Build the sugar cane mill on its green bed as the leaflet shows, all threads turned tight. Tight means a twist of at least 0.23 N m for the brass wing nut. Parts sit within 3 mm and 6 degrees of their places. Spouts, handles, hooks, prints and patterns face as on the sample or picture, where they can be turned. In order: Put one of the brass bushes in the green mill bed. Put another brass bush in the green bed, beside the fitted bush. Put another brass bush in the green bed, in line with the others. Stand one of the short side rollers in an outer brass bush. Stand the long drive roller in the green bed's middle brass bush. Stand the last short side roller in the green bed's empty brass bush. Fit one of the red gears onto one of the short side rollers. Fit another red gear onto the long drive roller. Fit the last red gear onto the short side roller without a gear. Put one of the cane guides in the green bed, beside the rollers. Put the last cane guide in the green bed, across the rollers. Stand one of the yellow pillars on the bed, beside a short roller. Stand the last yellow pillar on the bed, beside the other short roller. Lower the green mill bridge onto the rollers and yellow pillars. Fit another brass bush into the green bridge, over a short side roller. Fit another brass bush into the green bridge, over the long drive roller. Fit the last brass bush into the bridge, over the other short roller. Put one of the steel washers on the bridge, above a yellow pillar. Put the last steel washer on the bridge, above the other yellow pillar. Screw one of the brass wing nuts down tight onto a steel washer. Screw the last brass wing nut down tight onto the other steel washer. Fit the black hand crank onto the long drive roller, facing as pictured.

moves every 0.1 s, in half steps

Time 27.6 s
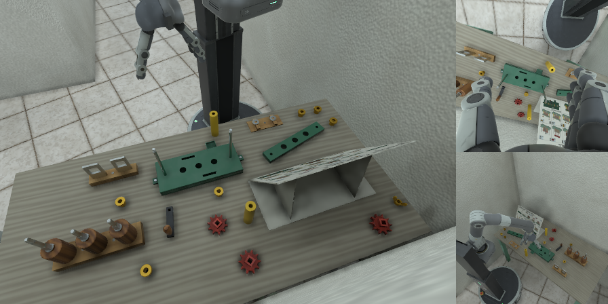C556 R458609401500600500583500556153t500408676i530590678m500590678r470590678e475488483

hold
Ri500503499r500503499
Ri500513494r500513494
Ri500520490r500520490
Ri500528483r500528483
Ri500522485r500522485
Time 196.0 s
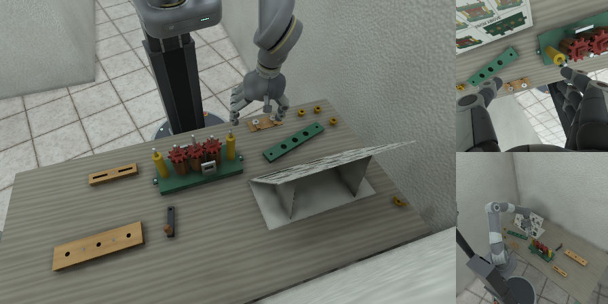C556 R525641378494599510400494499109t500428676i530562678m500560678r470564679e515512448

R568498523498440498500t500508500i500489500m500488500r500490500
R566498524498440498500t500509500i500489500m500488500r500489500
R565500522497440496500t500509500i500488500m500488500r500489500
R563504522497440496500t500510500i500489500m500495500r500489500
R559508521497440496500t500510500i500495500m500495500r500490500
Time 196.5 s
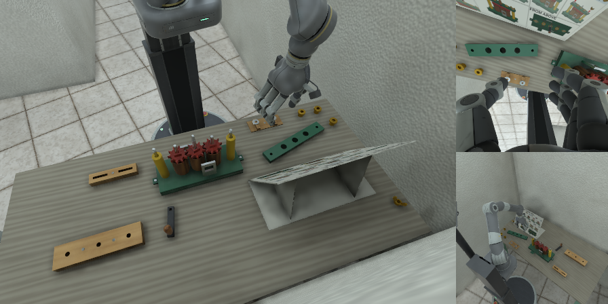C556 R542641384492600504414495449083t500439676i530547678m500545678r470549679e516511453

R557514521500440498500t500511500i500496500r500495500
R557522519500440498500t500510500r500496500
R554528518499442496500t500510500
R551534519499442496500t500501499i500497499m500497499r500496499
R544542518499440496500t500502500i500499500m500499500r500499500
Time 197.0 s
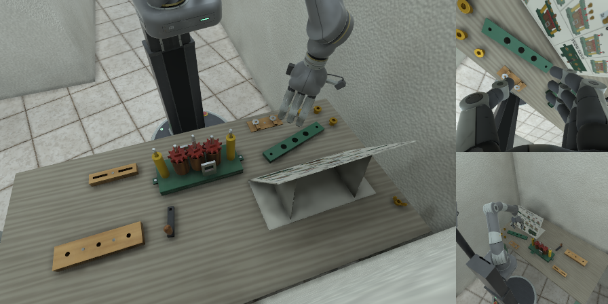C556 R557647389494600499457496410068t500452676i530543678m500543678r470543678e519515452

R540550515501440496500t500503499i500499500m500499500r500499500
R535556511501440496500t500508499i500497500m500497500r500497500
R531564510501440496500t500501500i500499500m500499500r500500499
R526568509501440496500t500501500i500501500m500501500r500501500
R520578506501442496500
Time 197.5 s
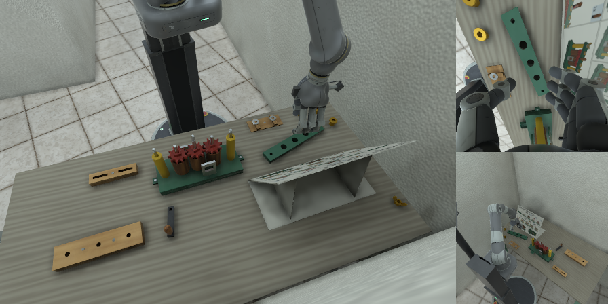C556 R567664393497600497514498401063t500455676i530541678m500541678r470541678e522523444

R513582506501444496500
R507580503501450496500
R504572501501462496500
R502554500502476498500
R500536500500488500500
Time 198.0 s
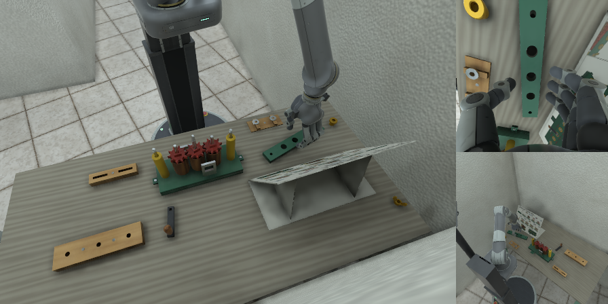C556 R570685393501600499554499416064t500455676i530542678m500542678r470542678e524536434

R498516500500496500500
hold
R500498500500500498500
R500500500
hold
hold
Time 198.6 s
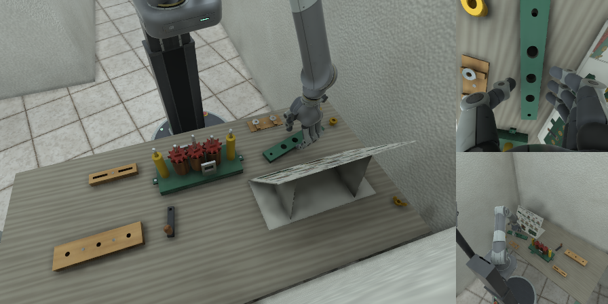C556 R569686393501600499555498416064t500455676i530542678m500542678r470542678e525538433

R500508500
R500518500t500504500i500496500m500497500r500496500
R500528500t500505500i500497500r500497500
R500532500t500503500i500497500r500497500
R500528500t500506499i500497499m500497499r500496499
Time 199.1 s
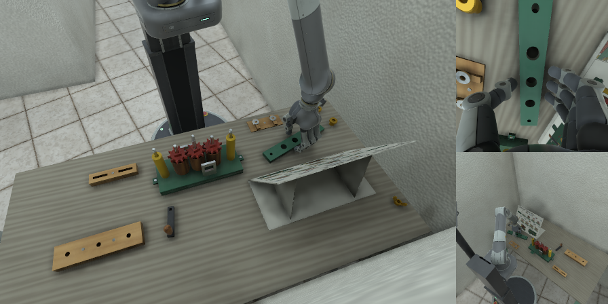C556 R569692393501600499555498416058t500458676i530539678m500540678r470540678e526542432

R500520500t500513498i500493499m500493499r500493499
R500510500t500507500i500493500m500493500r500493500
Rt500499501i500490501m500489501r500490501
R500502498t500505499i500499500m500499500r500498500
Rt500515496i500496499m500497499r500496498
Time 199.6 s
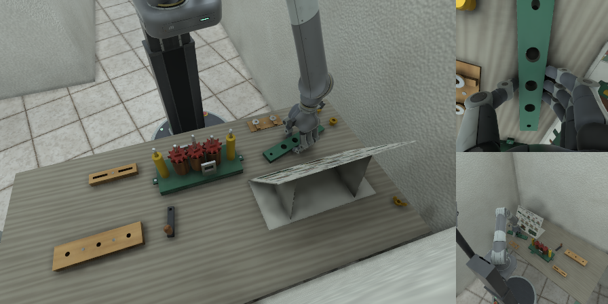C556 R570694393501600499555498416047t500462676i530532678m500532678r470532679e526544432

Rt500524493i500495498m500495498r500494497
Rt500521494i500493498r500492498
Rt500522494i500489498m500489498r500488498
hold
R500498500i500488497
R500486500r500488497
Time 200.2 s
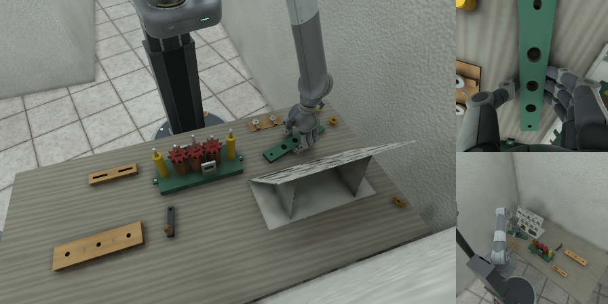C556 R569695393501600498555498416045t500466675i530534678m500534678r470534678e526544432

R500470500
R500442498
R496414499500502500500
R491398498500504500500
R485392497500504500500
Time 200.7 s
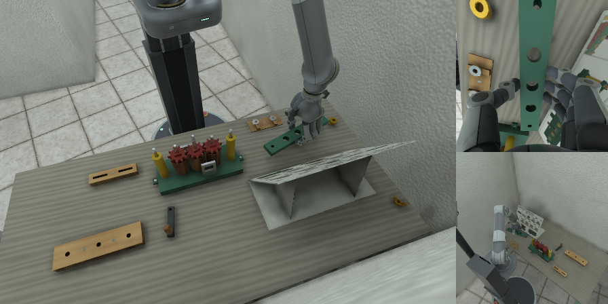C556 R568678393501600498554498416045t500466675i530534678m500534678r470534678e522531435

R477392496500504502500
R468394494500506502500
R456400492500506500500
R445404488500506500500
R432414487500508502500e447438521
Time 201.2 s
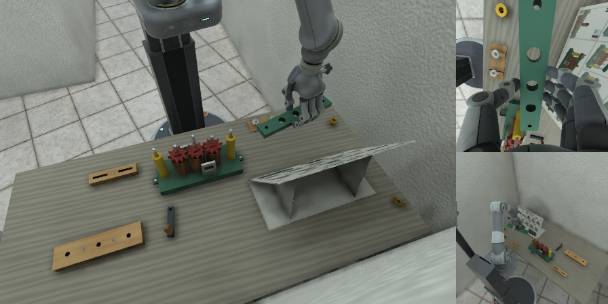C556 R558651391502600498549497413045t500466675i530534678m500534678r470534678e509510441

R422424485502508502500e445444519
R413438484502506502500
R405450482500506500500
R398462481500508500500
R398472481500508502500
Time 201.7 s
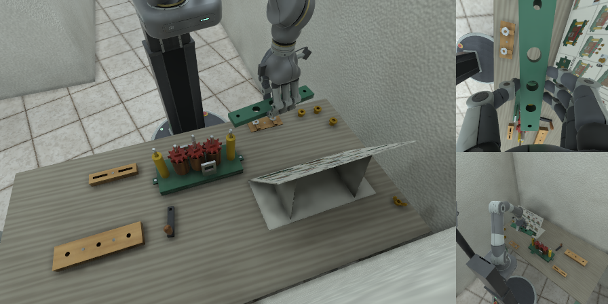C556 R537637387502600498544497410045t500466675i530534678m500534678r470534678e492496444

R397482482500508502500
R396488480500508500500
R394490480500508500500
R394492480500506502500
R397494482500506502500
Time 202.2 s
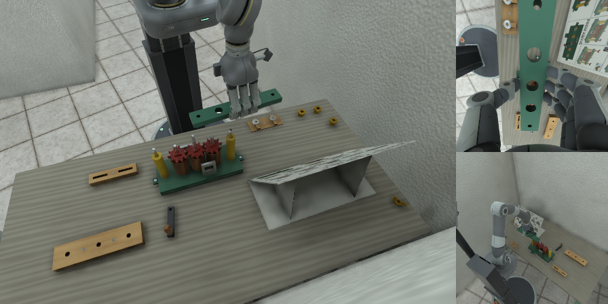C556 R508634382502600498537497407045t500466675i530534678m500534678r470534678e479490443

R397496482500506500500
R394496480500506500500
R396496480500506502500
R405500482500504502500
R420504485
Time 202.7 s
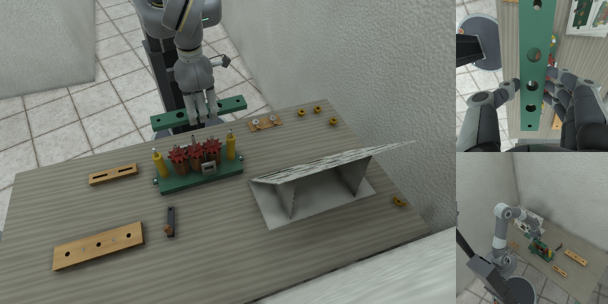C556 R479634376502600498532498405045t500466675i530534678m500534678r470534678e468489440

R445510490500502500500
R471514496
hold
hold
R500496502
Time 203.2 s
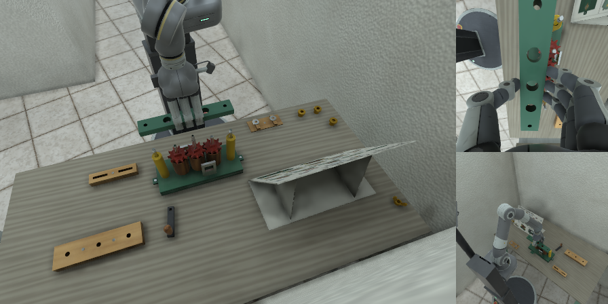C556 R469637375502600498531498405045t500466675i530534678m500534678r470534678e465490437

hold
hold
hold
hold
R504498491
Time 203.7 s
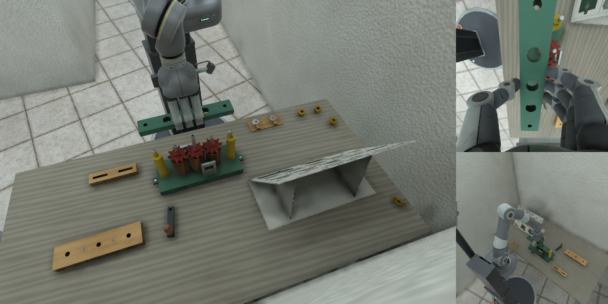C556 R469637375502600498531498405045t500466675i530534678m500534678r470534678e465490437

R508500478
R515504460
R519504449
R515506454498502500500
R511506465
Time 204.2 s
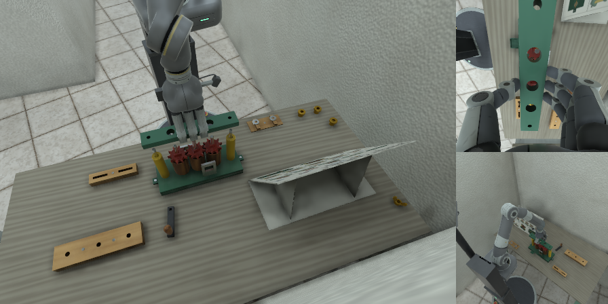C556 R473640363501600498530498405045t500466675i530534678m500534678r470534678e469494429

R507514482
R503520495
R500522502
R498516502
R498512502
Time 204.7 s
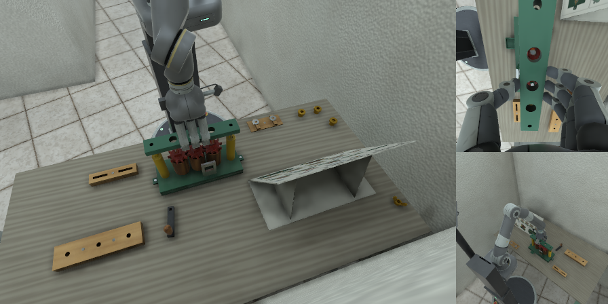C556 R473646362501600497530497405045t500466675i530534678m500534678r470534678e470498425

R500510500500500500500
R500504500
hold
hold
hold
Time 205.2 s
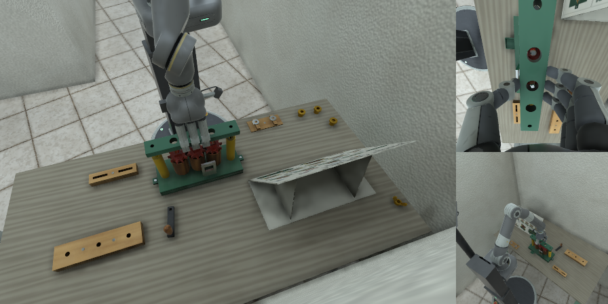C556 R473647362501600498530497405045t500466675i530534678m500534678r470534678e471499423

hold
R500502500
R500508500
R498512500
R498510502
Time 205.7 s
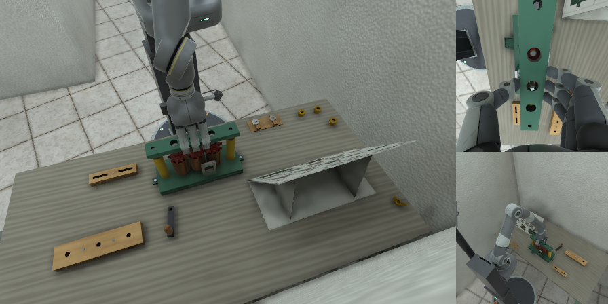C556 R473650362501600498530497405045t500466675i530534678m500534678r470534678e471500422

R500502502
hold
hold
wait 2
R500502500
R500508500
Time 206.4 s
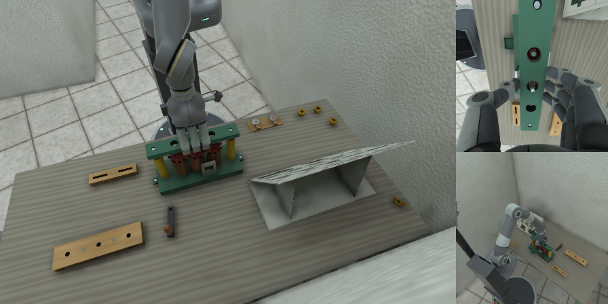C556 R473651362501600498530497405045t500466675i530534678m500534678r470534678e471501421

R500514500
R500516502
R498512502
R498508500
hold
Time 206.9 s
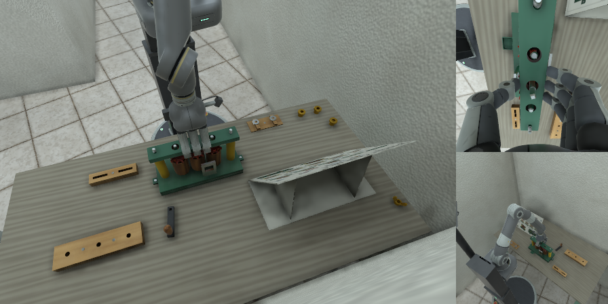C556 R473655362501600498530497405045t500466675i530534678m500534678r470534678e471504418

hold
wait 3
R500500500t500515496i500495499m500492498r500495499
Rt500498504i500513504m500507503r500513504
Rt500471508i500555500m500526505r500555500
Rt500451503i500574489m500547502r500572490
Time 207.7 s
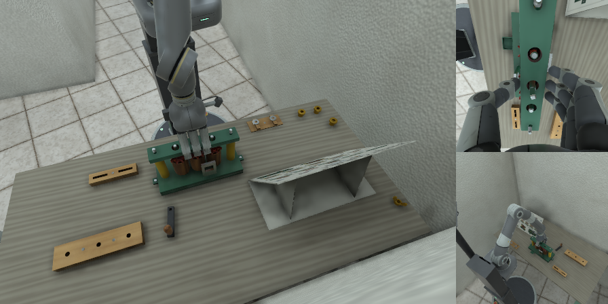C556 R473655362501600497530497405059t500461680i530551682m500542681r470551683e471504418

Rt500450498i500566481m500548497r500573475
Rt500466494
Rt500481494i500516489r500519487
Rt500492497i500512490r500507494
Rt500494497i500509493
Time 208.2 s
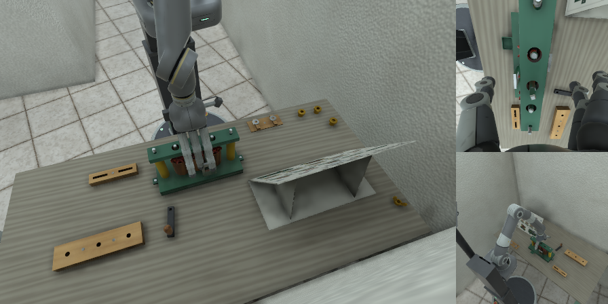C556 R473656362501600497530497405153t500411677i530619662m500589679r470623659e471504418

Rt500505499m500493500
R500498502t500510499m500489500
R500490502t500511499m500489499
R500476502t500509499m500490499
R509456506t500507500m500490500
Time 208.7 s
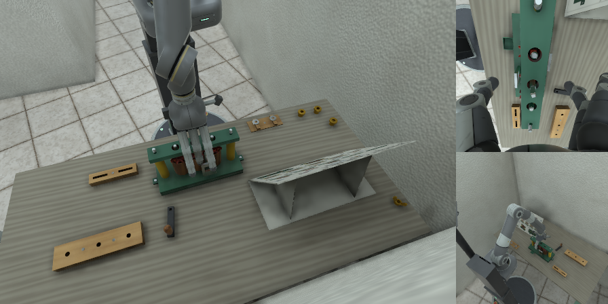C556 R473653362501600498530497405132t500421676i530625657m500576678r470625657e471502419

R523438514t500506500m500488500
R544438526t500506500m500488500
R565456540t500507500m500489500
R581480551502500502500t500508500m500488500e539486545
R590500556t500508500m500488500
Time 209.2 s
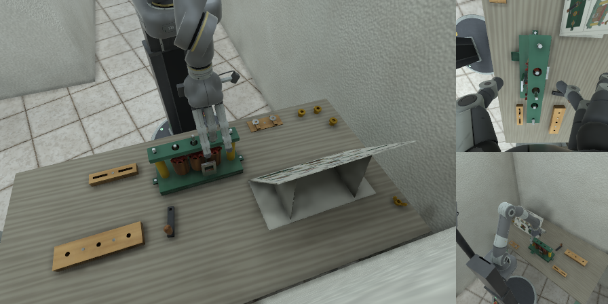C556 R487640371501600498530497405105t500430676i530625657m500559678r470625657e476494433

R592516555t500508500m500488500
R590526556t500509500m500488495
R588532556t500509499m500488489
R588536554502500500500t500510500m500487483
R588538554t500510500m500489487
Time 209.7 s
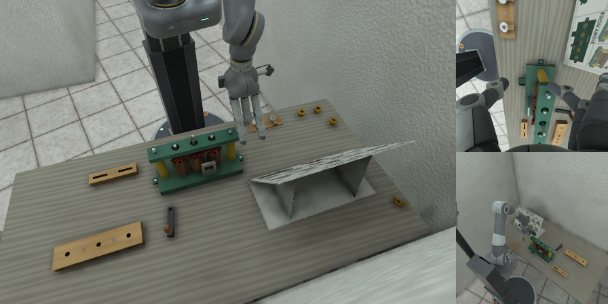C556 R512648386500600499530499405073t500442676i530625657m500538667r470625657e490497439

R588540554t500510499m500490492
R586542556t500511493m500497498
R586542554502498500500t500512487m500496499
R586540552t500512483
R586540554t500512488
